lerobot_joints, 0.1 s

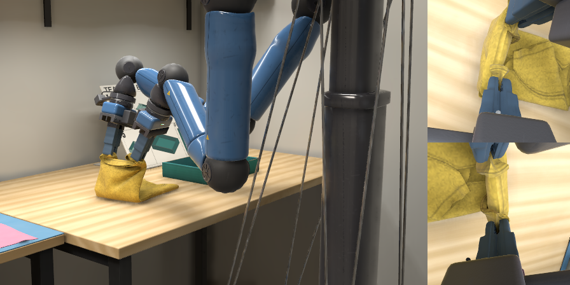R joints -30 26 95 14 -109 -147, 514 96 121, 7 31 -95, -7 95 30, 4. L joints -30 -5 135 -17 -108 26, 417 97 120, 45 7 -89, 9 -100 -3, 3. Torso joints 622. Base. Camera -564 1299 414, 52 -84 -17, -85 -53 0
{"right_j1.pos": -30.1, "right_j2.pos": 26.4, "right_j3.pos": 95.4, "right_j4.pos": 14.2, "right_j5.pos": -108.6, "right_j6.pos": -147.3, "right_grip.pos": 4, "left_j1.pos": -29.6, "left_j2.pos": -4.9, "left_j3.pos": 135.3, "left_j4.pos": -17.4, "left_j5.pos": -107.8, "left_j6.pos": 25.6, "left_grip.pos": 4, "t1.pos": 622.0, "forward.pos": 0.0, "left.pos": 0.0, "turn_left.pos": 0.0}

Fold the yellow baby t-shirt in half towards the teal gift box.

{"right_j1.pos": -27.0, "right_j2.pos": 24.5, "right_j3.pos": 97.5, "right_j4.pos": 17.2, "right_j5.pos": -109.0, "right_j6.pos": -149.2, "right_grip.pos": 0, "left_j1.pos": -34.0, "left_j2.pos": -3.6, "left_j3.pos": 133.3, "left_j4.pos": -20.2, "left_j5.pos": -107.9, "left_j6.pos": 28.4, "left_grip.pos": 0, "t1.pos": 622.0, "forward.pos": 0.1, "left.pos": 0.1, "turn_left.pos": 0.0}
